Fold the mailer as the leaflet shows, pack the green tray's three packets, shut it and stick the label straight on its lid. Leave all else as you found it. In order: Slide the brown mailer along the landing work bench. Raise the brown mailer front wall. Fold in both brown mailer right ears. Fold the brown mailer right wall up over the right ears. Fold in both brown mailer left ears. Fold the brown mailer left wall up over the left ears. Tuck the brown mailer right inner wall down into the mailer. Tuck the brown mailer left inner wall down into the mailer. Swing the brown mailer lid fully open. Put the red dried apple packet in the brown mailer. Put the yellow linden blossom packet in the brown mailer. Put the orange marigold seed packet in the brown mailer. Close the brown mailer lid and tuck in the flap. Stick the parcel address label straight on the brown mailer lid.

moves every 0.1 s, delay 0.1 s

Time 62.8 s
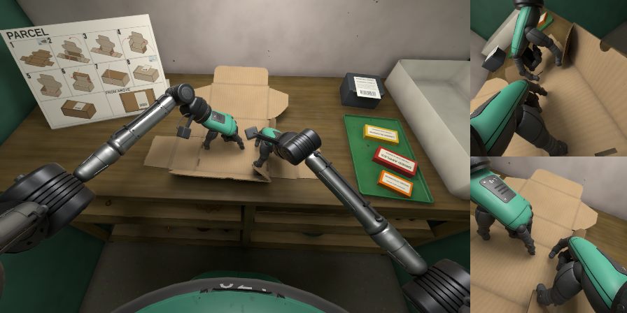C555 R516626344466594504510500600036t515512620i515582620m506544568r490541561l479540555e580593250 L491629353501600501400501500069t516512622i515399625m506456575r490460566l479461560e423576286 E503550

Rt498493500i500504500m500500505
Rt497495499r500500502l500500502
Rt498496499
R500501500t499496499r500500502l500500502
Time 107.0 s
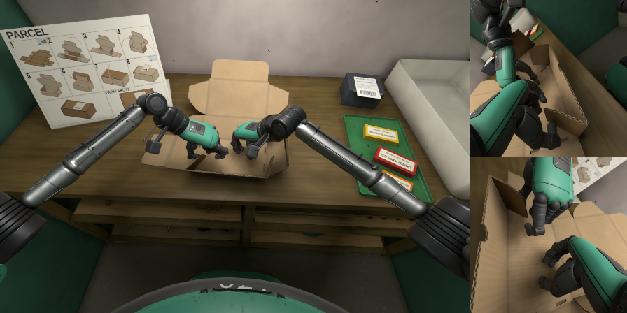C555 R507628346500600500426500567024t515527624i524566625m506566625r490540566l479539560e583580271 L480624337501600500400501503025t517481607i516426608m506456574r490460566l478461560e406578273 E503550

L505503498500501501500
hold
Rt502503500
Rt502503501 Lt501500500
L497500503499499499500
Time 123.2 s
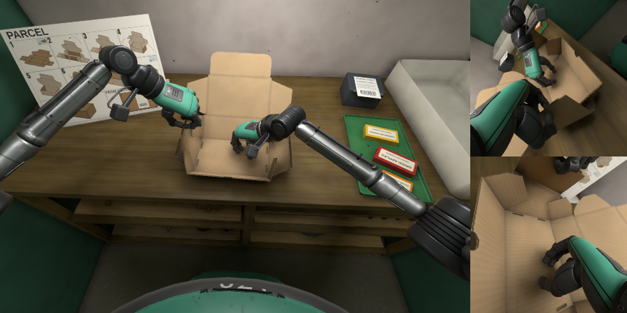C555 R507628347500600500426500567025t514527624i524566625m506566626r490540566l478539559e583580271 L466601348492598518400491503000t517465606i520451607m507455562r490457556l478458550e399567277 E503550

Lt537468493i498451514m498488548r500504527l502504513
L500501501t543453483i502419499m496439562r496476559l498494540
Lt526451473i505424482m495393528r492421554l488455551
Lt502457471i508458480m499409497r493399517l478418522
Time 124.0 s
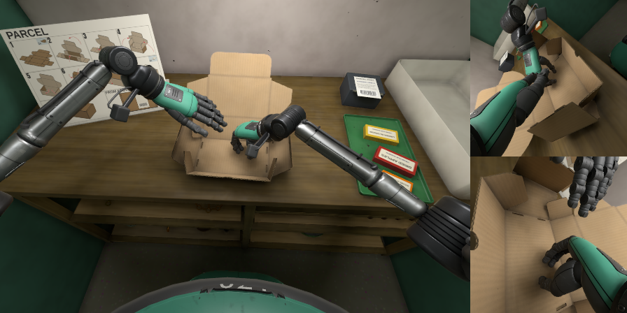C555 R507628347500600500426500567024t515527625i524566625m506566626r490540566l478539559e583580271 L466601348492598518400492503025t558397572i526361601m504351607r483362604l460384592e399567277 E503550

Rt503499500 Lt505506506i498545506m501551509r503538511l504523507
Lt505506506i498541494m501551498r504553504l507539503
Lt504504503i499525492m500534492r502541494l506535497
Lr501523492l503521494
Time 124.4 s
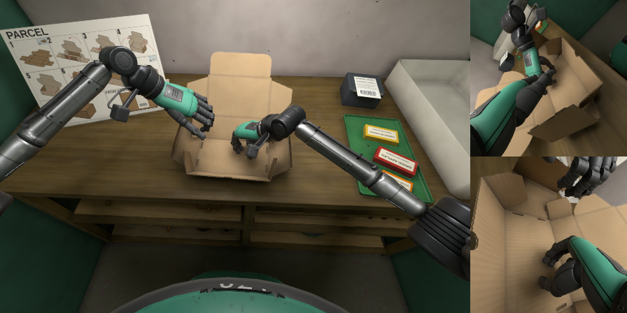C555 R507628347500600500426500567024t515527624i524566625m506566625r490540566l478539559e583580271 L466601348492598518400491502000t563402578i524408609m505401617r486398614l465408599e399567277 E503550

Li500504499m500506498
Rt504500501 L500501501l501505498
R501505498 L499501502499500501500l501503498
R501493498 L497501505496501503500
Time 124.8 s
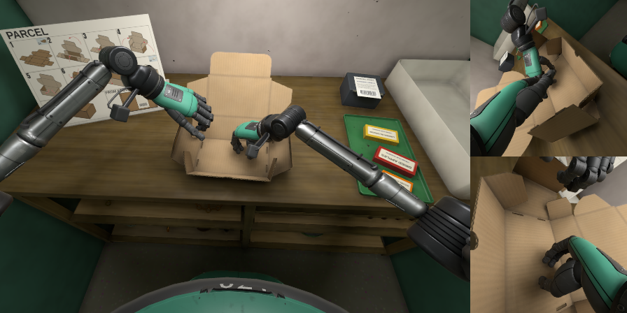C555 R507628347500600500426500567024t515527624i524566625m506566625r490540566l478539559e583580271 L466601348492598518400492502000t565404579i523420605m505416611r487421606l468429593e399567277 E503550

R500475498 L494500508492501505500
R501455498t499500500 L491499509489501507500
R505447499499499499500t497501500 L489499510487502508500
R511448505496499497500 L489499511487502509500
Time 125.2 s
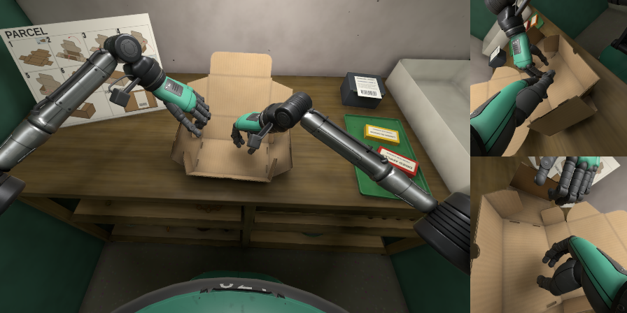C555 R507619345500600500426500567024t518527625i524566626m506566625r490540566l478539559e586578271 L464602349486599508401486505000t565404579i523420605m505416611r487421606l468431591e403565282 E503550

R520458516490498492500 L489500511486502509500
R530474529484496488500 L489500511486502509500
R536487537481495485500 L490500511488501508500
R537495538481495485500 L492500508491501506500
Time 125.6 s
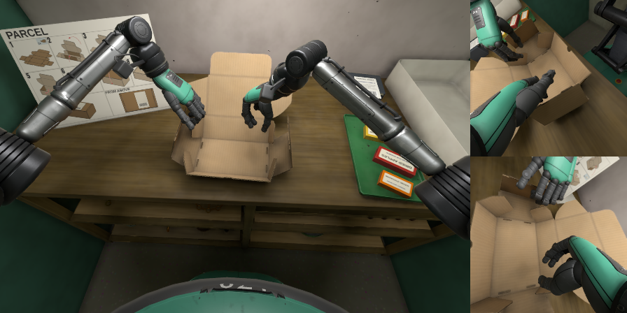C555 R518602353513598484425520563024t516528625i524566626m506566625r490540566l478539559e584568282 L458601354473595487404474513000t565404579i523420605m505416611r487421606l468431591e412560292 E503550

R534500534485496487500 L494500505493501505500
R526508526491498493500
R518514518497499497500
R510512509
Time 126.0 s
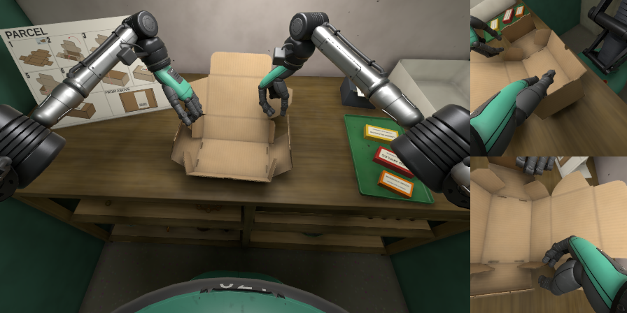C555 R530601364527591468426541553024t515528625i524566626m506566625r490540566l478539559e572555293 L456601355467592480406470516000t565404579i523420605m505416611r487421606l468431591e418556296 E503550

hold
hold
hold
hold
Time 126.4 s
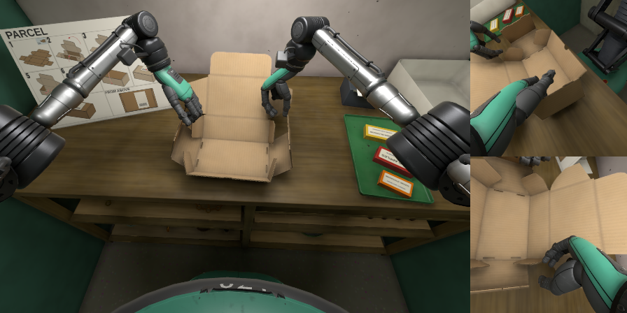C555 R532604366528591468426542553024t515528625i524566626m506566625r490540566l478539559e570554294 L456601355467592480406470516000t565404579i523420605m505416611r487421606l468431591e418556296 E503550

hold
R501500500 L500500499
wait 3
R500505499
R500510500
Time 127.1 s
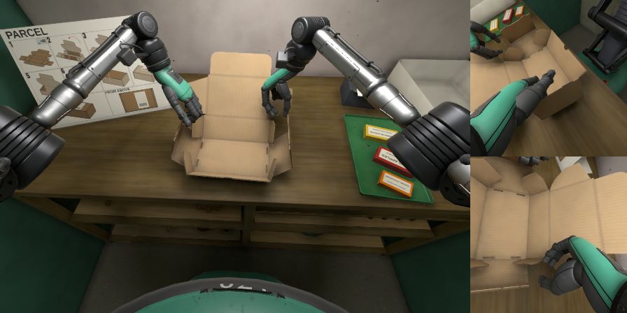C555 R532604366528591468426541553024t515528625i524566626m506566625r490540566l478539559e570554294 L456601355467592480406470516000t565404579i523420605m505416611r487421606l468431591e418557296 E503550

R501513500
R500511500
R500509500500501500500
R500507499
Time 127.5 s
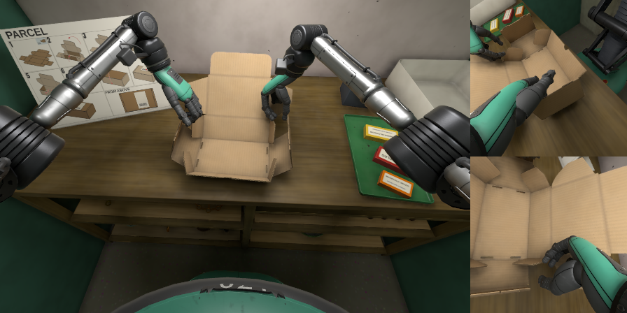C555 R532608366528591468426541553024t515528625i524566625m506566625r490540566l478539559e569556294 L456601355467592480406470516000t565404579i523420605m505416611r487421606l468431591e418557296 E503550

R500503497502500500500
R499499494504500500500
R498497490506500499500
R497497485508500499500
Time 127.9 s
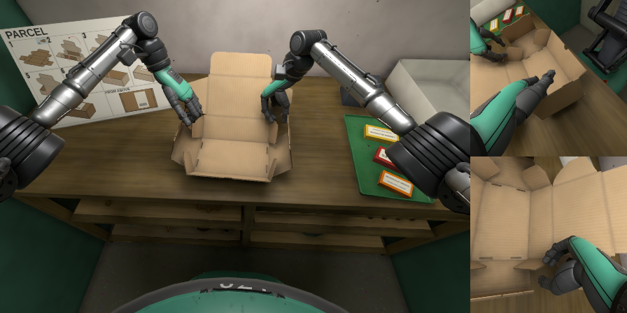C555 R532610365528591470427540555024t515528625i524566626m506566625r490540566l478539559e572558292 L456601355467592480406470516000t565404579i523420605m505416611r487421606l468431591e418557296 E503550

R497497483509500499500
R497498484509500499500
R498499487508500499500
R498500490506500500500e515503491
